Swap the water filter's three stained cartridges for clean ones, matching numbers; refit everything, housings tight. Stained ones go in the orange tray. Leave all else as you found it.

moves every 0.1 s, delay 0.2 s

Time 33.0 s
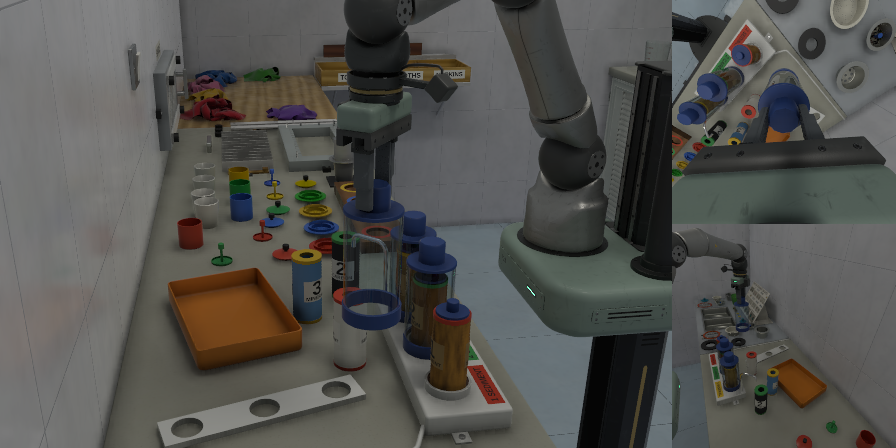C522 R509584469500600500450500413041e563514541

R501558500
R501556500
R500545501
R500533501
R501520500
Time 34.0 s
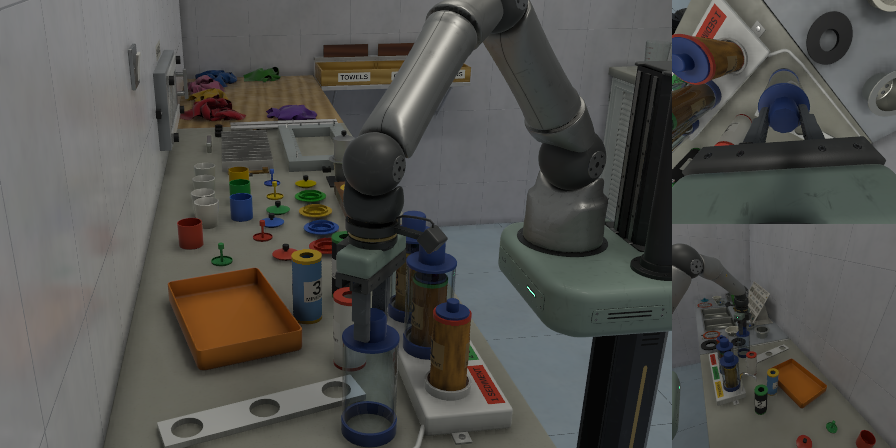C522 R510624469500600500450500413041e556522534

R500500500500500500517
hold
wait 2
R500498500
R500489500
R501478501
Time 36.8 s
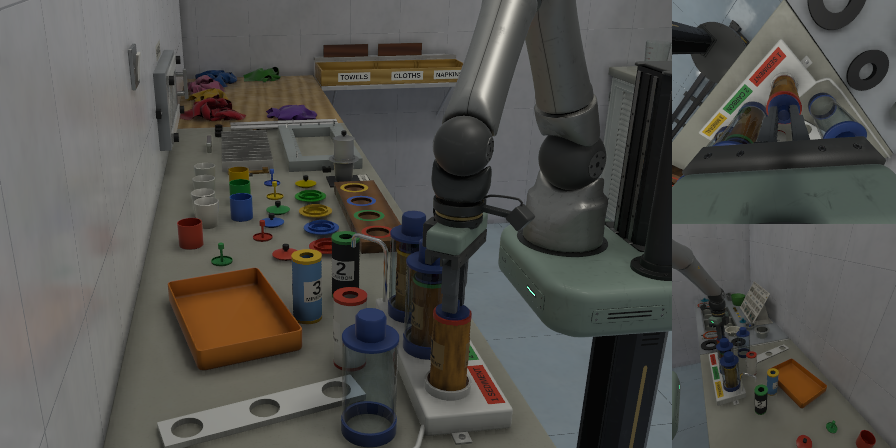C522 R539622482500600500450500413017e574508545

R496477503500501501500
R491473508500503501500
R478478520500507500500
R464485532500511499500
R456495537500513499500
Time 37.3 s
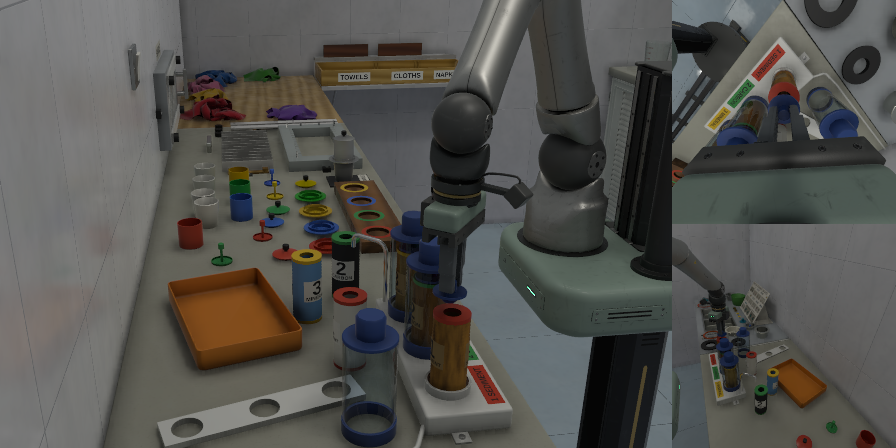C522 R537613484499600500448500414017e577505549

R455505538500514500500
R458515537500513500500
R462520533500511501500
R471518525501508501500
R481512516501506500500e490504497
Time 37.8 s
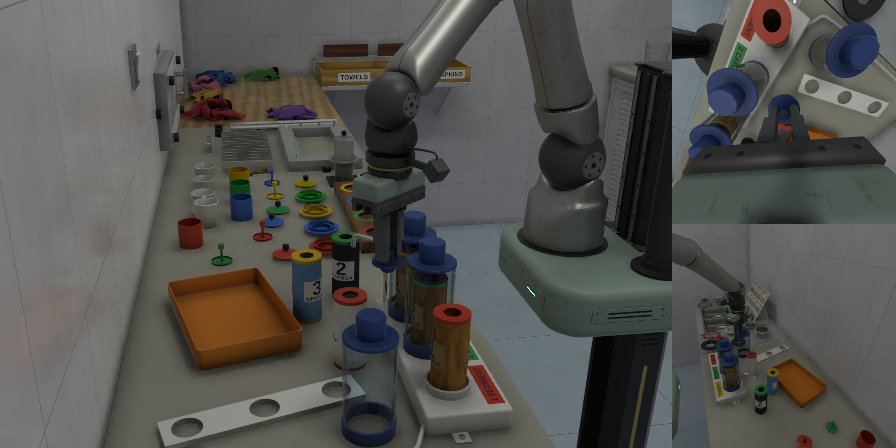C522 R515612503501600500430500429017e572506555

R491506508500503500500
hold
hold
hold
hold
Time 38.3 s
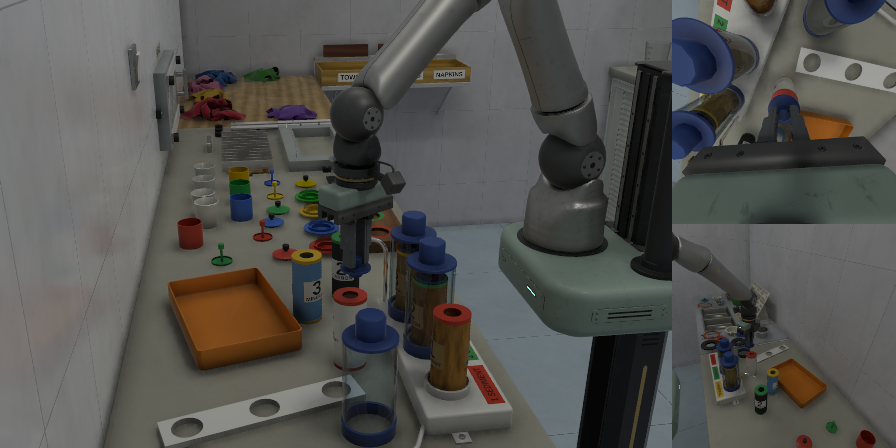C522 R506618511500600500424500436017e566508554

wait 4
R498506503
R495513506
R495519506
R497522504
R499520501
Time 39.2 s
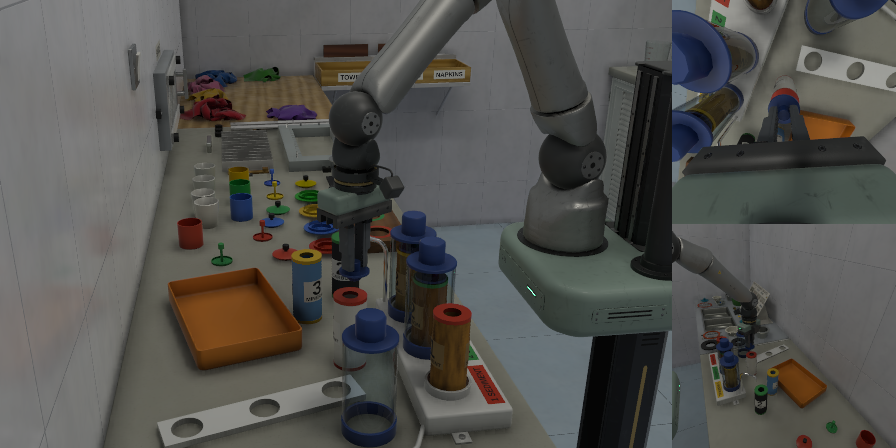C522 R504622512500600500424500436017e563510553

R499515500
R500512500
R500511500
R501508500
hold
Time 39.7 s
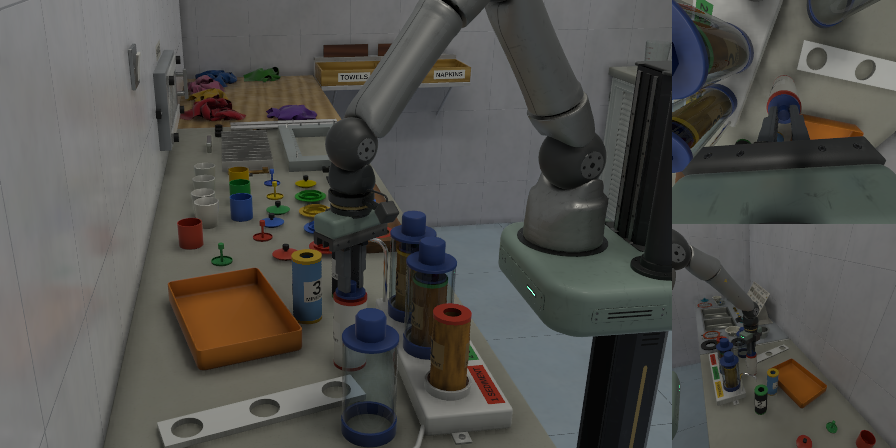C522 R504630513500600500424500436017e560512552

R501503500
R501501500
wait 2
R501501500500500500540
R501501500500500500540
R500500500500500500540
R499500500500500500520
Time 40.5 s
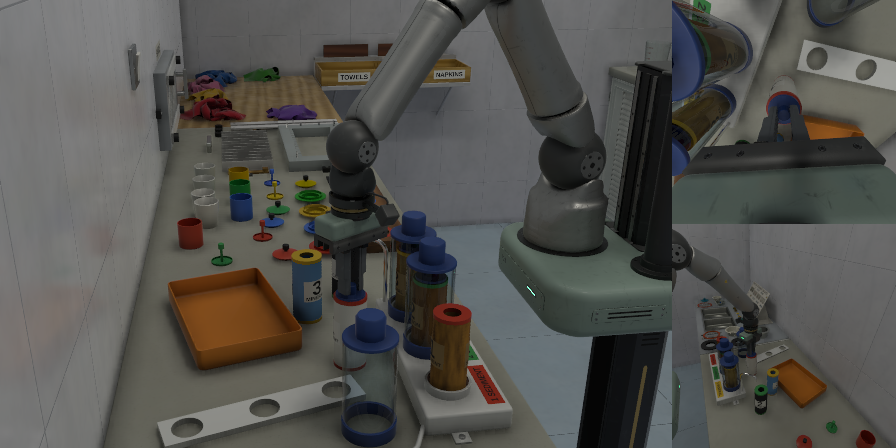C522 R504631513500600500424500436039e560512552

hold
R500500500
R500494500
R500486500
R502477496
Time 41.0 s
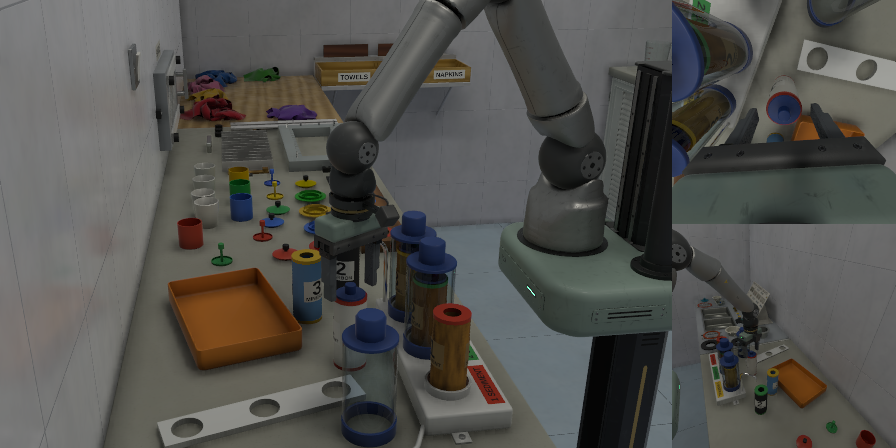C522 R504631513500600500424500436074e559512552

R505469488
R511466479
R518468470
R528476465
R538487464
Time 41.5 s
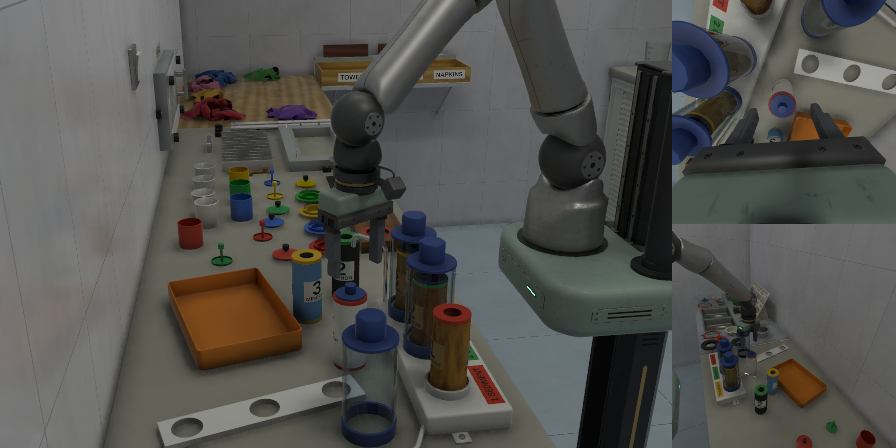C522 R507616506499600500424499436074e568507553

R545497467
R548503470
R544510473
R537520476
R526529482
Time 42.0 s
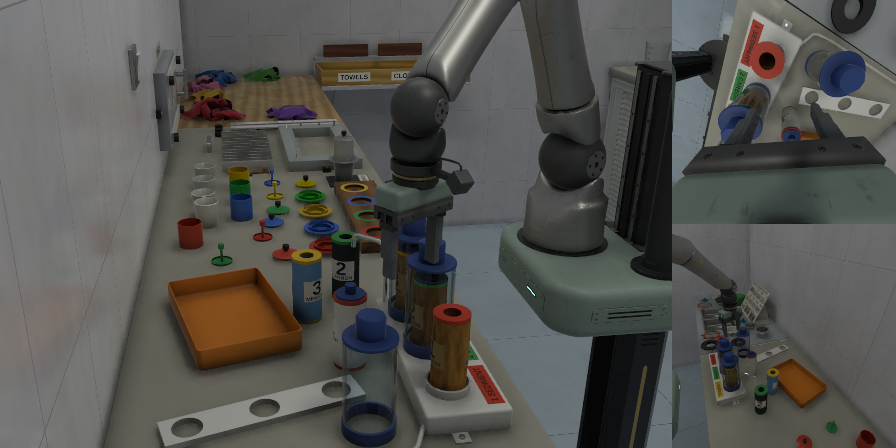C522 R528611490499600500424500436074e576505550

R513534491
R503532497
R500525500
R500515500
hold
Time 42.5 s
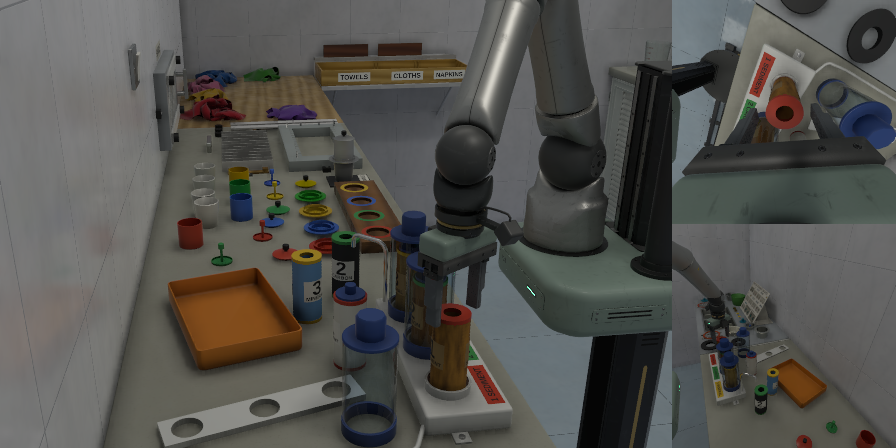C522 R539626482500600500424500436074e573509542

R499501500
hold
hold
hold
R500499500500500500469
hold
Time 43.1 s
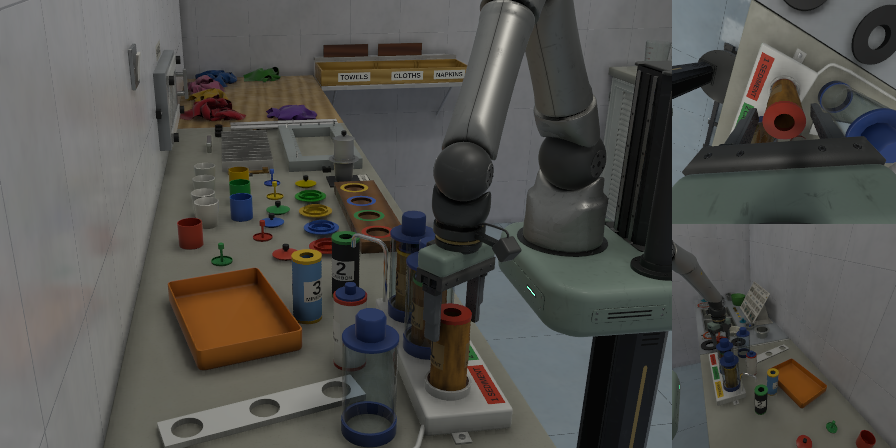C522 R539630482500600500424500436074e572510540

R500500500
hold
R500499500
R500492500
R500483500
R500473500
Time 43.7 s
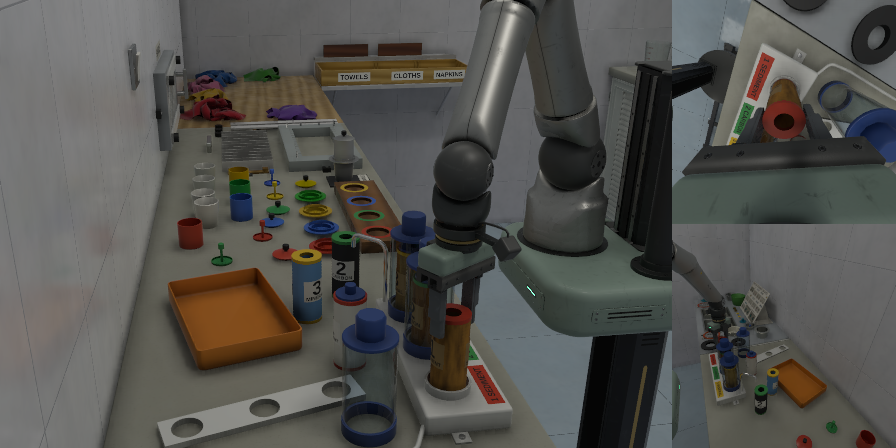C522 R539630482500600500424500436054e572510540

R498467502
R488461509500502500500
R477464517500503500500
R465473524500504499500
R458474529500505500500
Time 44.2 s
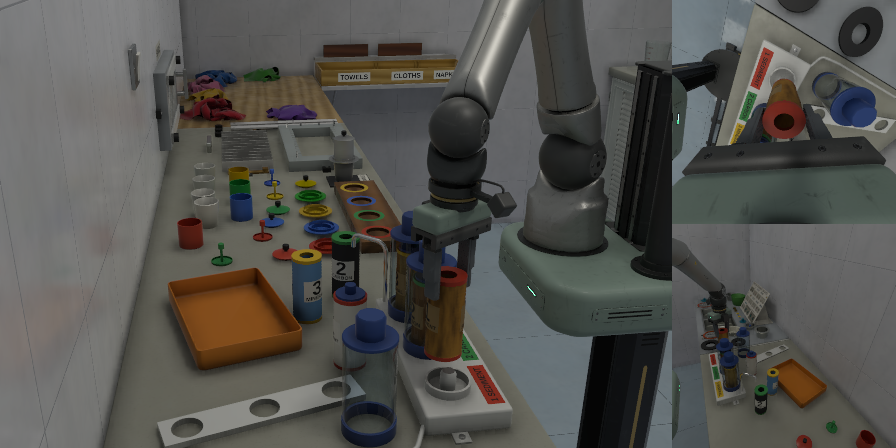C522 R534612486500600500422499437054e577505549

R455471532500505500500
R455471533500505500500
R452482534501506500500
R450492535501506500500
R449498536500506500500e479508501
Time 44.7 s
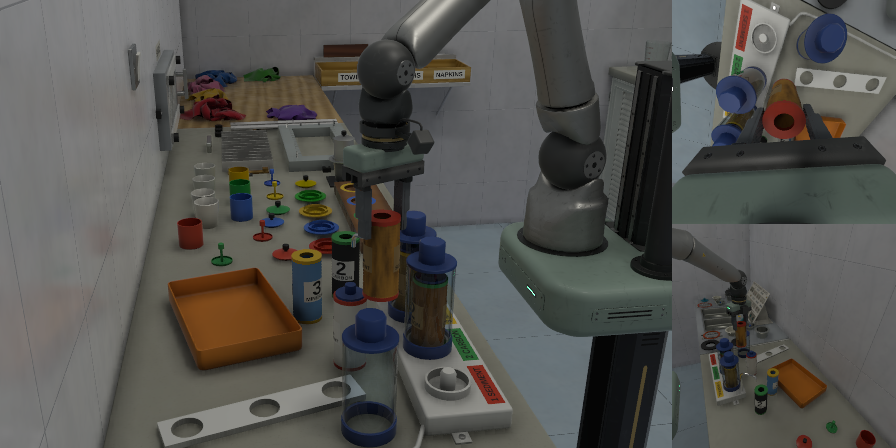C522 R512599501500600500417500444054e576504555

R450503536500506501500
R453515533500505501500
R455528531500505500500
R457535530500505500500
R458536530500505501500
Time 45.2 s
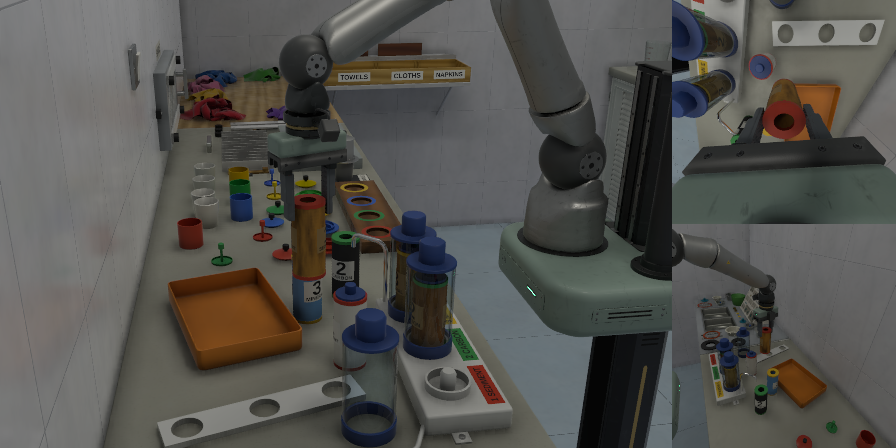C522 R482604521501600500411500454054e558512556

R458536530500505501500
R459537529500505500500
R460536528500505500500
R463534526500505501500
R476532517
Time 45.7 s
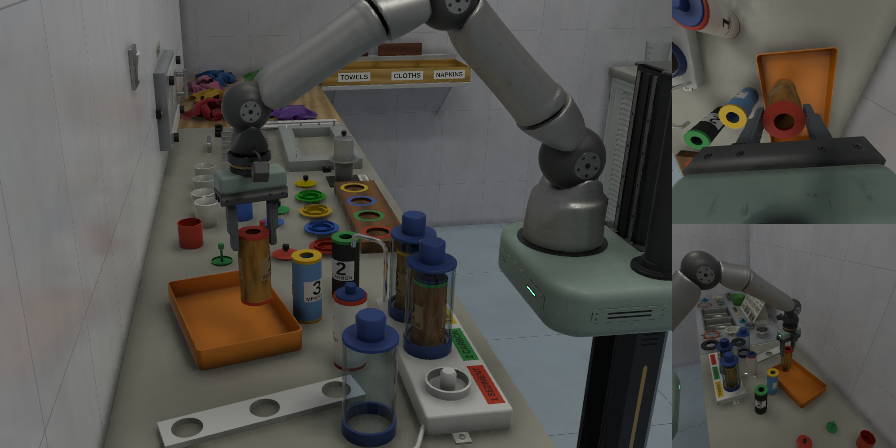C522 R461623536501600500407501462054e542523558

R490529506
R498520500
R500511500
R500505500
hold
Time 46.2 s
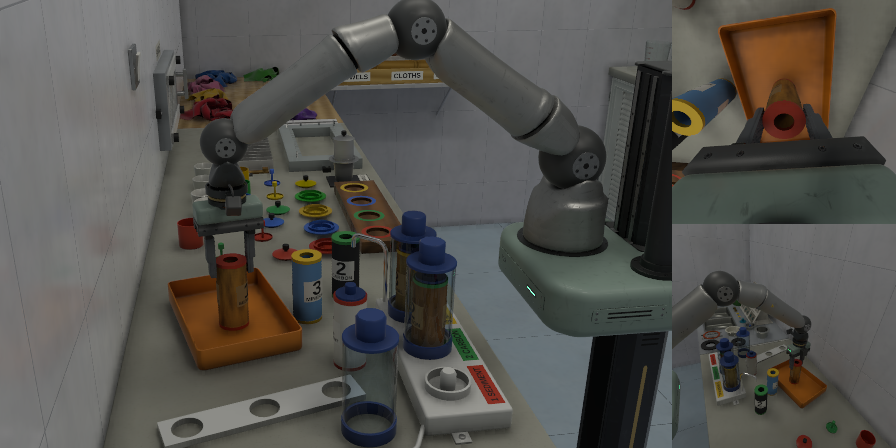C522 R452637542500600500406500465054e530535559

hold
R500500500
hold
hold
hold
R500500500500500500520
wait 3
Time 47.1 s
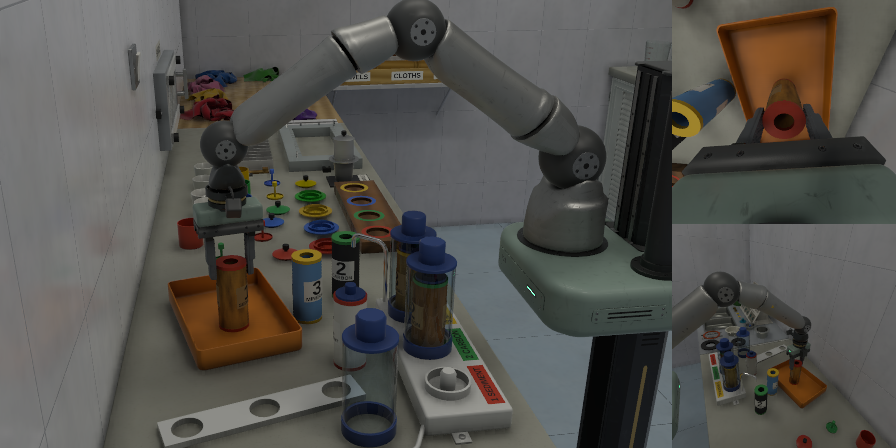C522 R452638542500600500406500465074e530536559

R500496500
R500487500
R502477499
R505469497
R514468492500499500500
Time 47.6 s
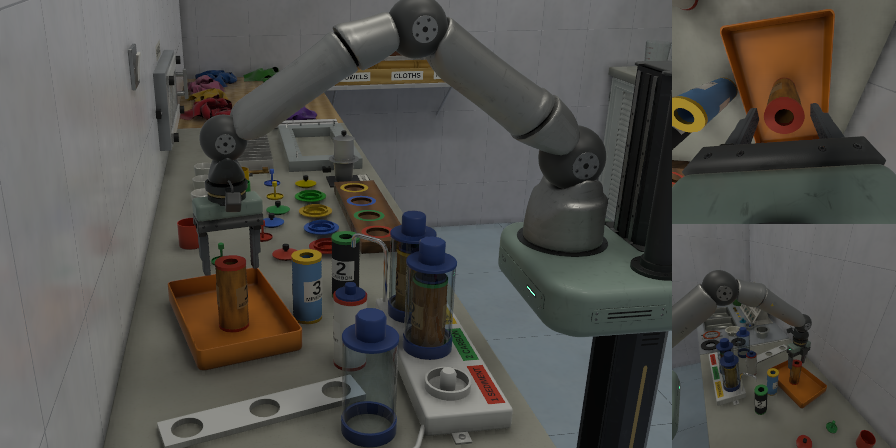C522 R453632542500600500406500466074e532533560

R530476483500497500500
R544486475500496500500
R550494471500495500500
R552500469500495499500
R553502469500495499500
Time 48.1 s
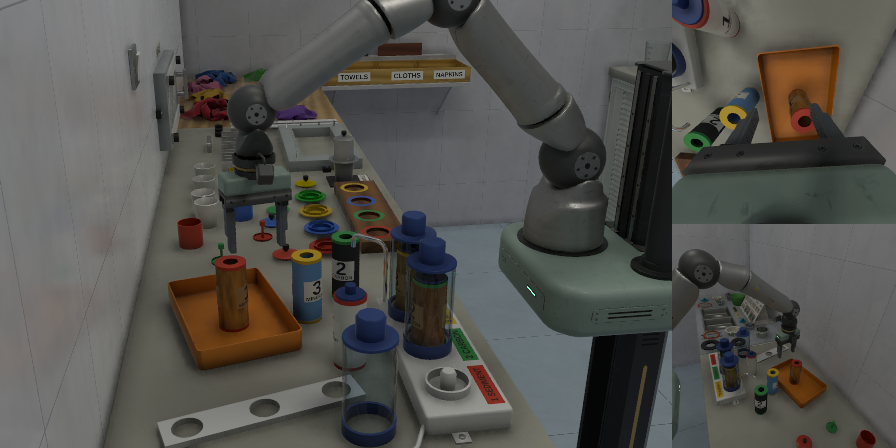C522 R470622532499600500408499460074e546520558

R552503470500495500500
R550502471500495500500
R544502474500495499500
R533502481
R521501488500498499500
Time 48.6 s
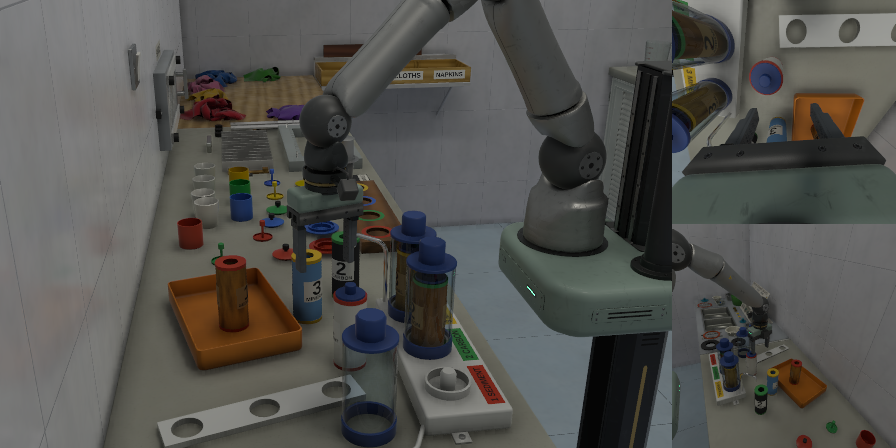C522 R496623518499600500412499452074e559512555

R509500495
R502500499
R500500500500500500500
hold
R499503500
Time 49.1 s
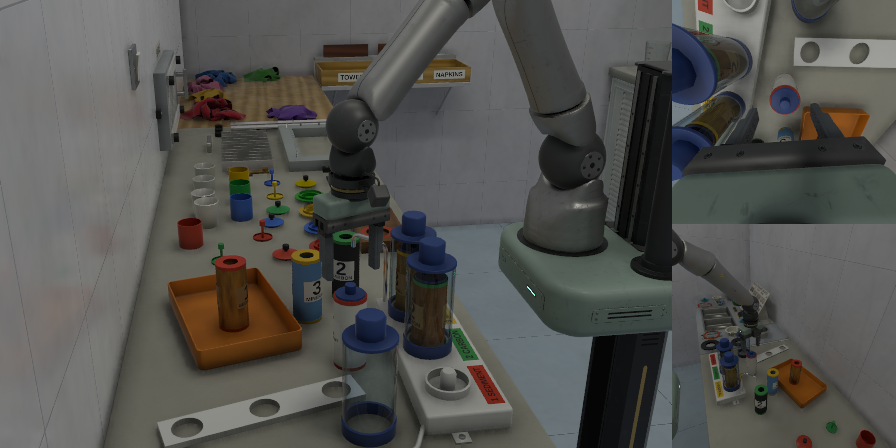C522 R504623513500600500413500450074e564510554

R499510500
R499519500
R500528500
R500532500
R500526500
